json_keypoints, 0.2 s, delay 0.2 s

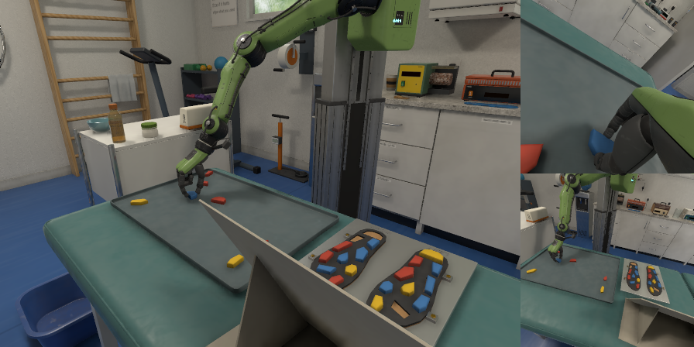R 45 -687 24, 0 0 -100, 23 -97 0, 11, tips 15 29 124, 15 67 125, 6 43 71, -10 40 63. Base. Camera 1014 -780 452, -88 30 -36, 33 94 -2
{"arm": {"points": [45.6, -687.0, 144.2, 41.9, -671.8, 24.3, 49.0, -701.8, 24.2], "thumb": [15.4, 29.5, 123.9], "index": [15.2, 67.4, 125.1], "middle": [6.2, 43.3, 71.3], "ring": [-9.8, 40.1, 63.3]}, "base": [0.0, 0.0, 0.000]}

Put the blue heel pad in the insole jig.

{"arm": {"points": [74.2, -674.0, 170.5, 70.3, -666.9, 50.3, 74.6, -686.4, 50.7], "thumb": [16.4, 40.4, 120.9], "index": [16.2, 57.4, 123.1], "middle": [6.2, 43.3, 67.3], "ring": [-9.8, 40.2, 58.6]}}
